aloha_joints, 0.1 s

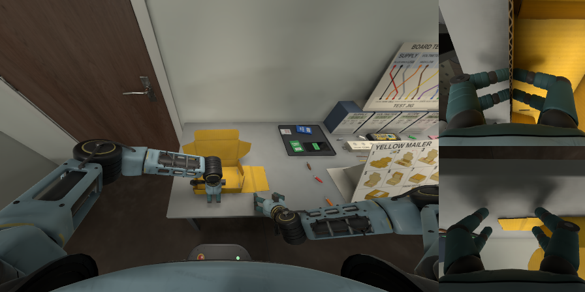R joints 58 59 -125 128 -11 -68 20, 340 -205 802, 62 1 -79, -3 100 -1, 72, tips 19 -44 131, 19 44 131, -19 45 131, -19 -44 131. L joints 69 18 -109 95 66 -67 -93, 373 24 795, 1 0 -100, 100 3 1, 0, tips 19 6 108, 19 -7 108, -19 -7 108, -19 6 108. Torso joints 760. Base. Head 0 52. Camera 128 -1 1453, 61 0 -79, 0 -100 0
[1.207, 0.320, -1.908, 1.653, 1.147, -1.173, -1.629, 0.00, 0.019, 0.006, 0.108, 0.019, -0.007, 0.108, -0.019, -0.007, 0.108, -0.019, 0.006, 0.108, 1.020, 1.026, -2.180, 2.242, -0.196, -1.183, 0.352, 0.65, 0.019, -0.044, 0.131, 0.019, 0.044, 0.131, -0.019, 0.045, 0.131, -0.019, -0.044, 0.131, 0.760, 0.000, 0.000, 0.000, 0.001, 0.906]

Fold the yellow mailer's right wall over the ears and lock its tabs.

[1.234, 0.328, -1.872, 1.647, 1.225, -1.209, -1.683, 0.00, 0.019, -0.003, 0.100, 0.019, 0.007, 0.096, -0.019, 0.006, 0.096, -0.019, -0.006, 0.096, 1.020, 1.026, -2.180, 2.242, -0.196, -1.183, 0.352, 0.65, 0.019, -0.045, 0.131, 0.019, 0.044, 0.131, -0.019, 0.045, 0.132, -0.019, -0.044, 0.131, 0.760, 0.000, 0.000, 0.000, 0.003, 0.906]
